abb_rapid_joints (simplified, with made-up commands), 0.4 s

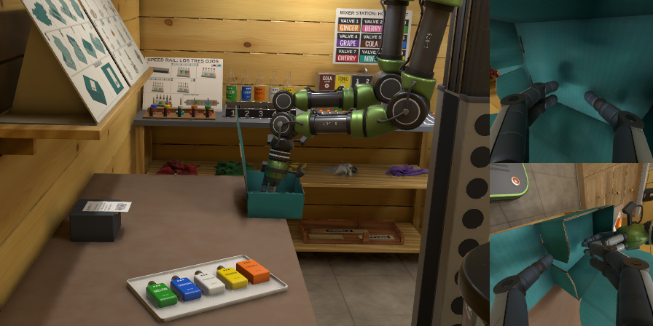R joints 4 -7 93 11 -86 -88, 420 -117 880, 9 77 -63, 8 63 78, 54, tips 0 -36 146, 12 35 147, -12 35 147. L joints -24 2 80 -15 -78 -64, 468 18 832, 14 -47 -87, 10 88 -46, 39, tips 0 28 145, 12 -28 147, -12 -28 147. Torso joints 771. Base. Camera 629 1788 1422, -5 -96 -27, -100 4 3
T_ROB_R: MoveAbsJ [4.0,-7.4,93.4,10.8,-85.9,-87.8], v10, fine, tool0;
T_ROB_R: g_MoveTo 54.5;
T_ROB_R: Set_thumb [0.0,-36.3,145.5];
T_ROB_R: Set_index [11.5,35.3,146.7];
T_ROB_R: Set_middle [-11.5,35.3,146.7];
T_ROB_L: MoveAbsJ [-24.2,2.0,80.5,-15.0,-78.5,-63.6], v10, fine, tool0;
T_ROB_L: g_MoveTo 39.0;
T_ROB_L: Set_thumb [0.0,28.2,145.0];
T_ROB_L: Set_index [11.5,-27.7,147.0];
T_ROB_L: Set_middle [-11.5,-28.0,146.8];
Set_torso [770.9];
Set_base [0.0,0.0,0.0];

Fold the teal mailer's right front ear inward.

T_ROB_R: MoveAbsJ [25.9,-8.6,92.9,15.5,-89.6,-108.0], v300, fine, tool0;
T_ROB_R: Set_thumb [0.0,-36.3,145.6];
T_ROB_R: Set_index [11.5,35.2,146.7];
T_ROB_R: Set_middle [-11.5,35.5,147.2];
T_ROB_L: MoveAbsJ [-23.6,2.4,77.8,-14.4,-75.9,-64.0], v30, fine, tool0;
T_ROB_L: g_MoveTo 70.6;
T_ROB_L: Set_thumb [0.0,59.3,146.0];
T_ROB_L: Set_index [11.5,-28.4,147.0];
T_ROB_L: Set_middle [-11.5,-28.1,146.7];
Set_torso [769.7];
